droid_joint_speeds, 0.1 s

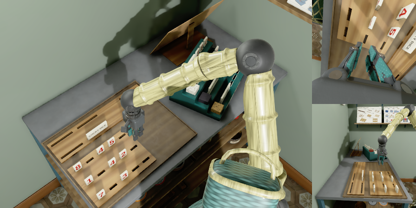R joints 147 14 37 114 -40 -52 130, 650 -21 129, 0 -1 -100, 97 25 0, 22. Torso joints 499. Base. Camera -48 294 1337, 52 -31 -80, -52 -85 0

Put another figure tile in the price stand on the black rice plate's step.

[-0.08, -0.29, 0.15, -0.08, 0.08, 0.02, 0.26, 0.80, 0.012, 0.000, 0.000, 0.00]
